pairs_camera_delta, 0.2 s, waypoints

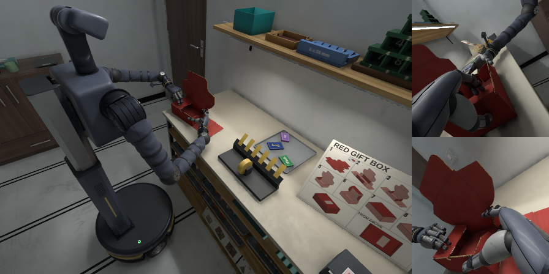R -66 -137 1260, -67 -43 61, 73 -50 46, 96, tips 17 -3 126, 22 113 121, 17 125 120, -11 45 105, -19 34 61. L -194 -230 1359, 30 89 35, -62 -10 78, 46, tips 15 -17 124, 24 -78 125, 7 -78 125, -10 -40 66, -21 -39 60. Base. Camera 807, 2 -74 -67

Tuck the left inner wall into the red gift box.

R: position x=+1 y=+5 z=+5 rotation rx=-1.4 ry=-1.1 rz=+1.2 grip=-1 thumb thumb_x=+1 thumb_y=+1 thumb_z=+1 index index_x=+0 index_y=+2 index_z=-1 middle middle_x=-11 middle_y=-3 middle_z=+2 ring ring_x=+0 ring_y=+0 ring_z=+0 little little_x=+0 little_y=+0 little_z=+0 | L: position x=-2 y=+1 z=+7 rotation rx=+3.8 ry=-3.0 rz=+2.8 grip=-9 thumb thumb_x=+0 thumb_y=-5 thumb_z=+0 index index_x=+0 index_y=+1 index_z=+0 middle middle_x=+0 middle_y=+5 middle_z=+0 ring ring_x=+0 ring_y=+1 ring_z=+0 little little_x=+0 little_y=+0 little_z=+0 | base forward=+0 left=+0 turn_left=+0.0
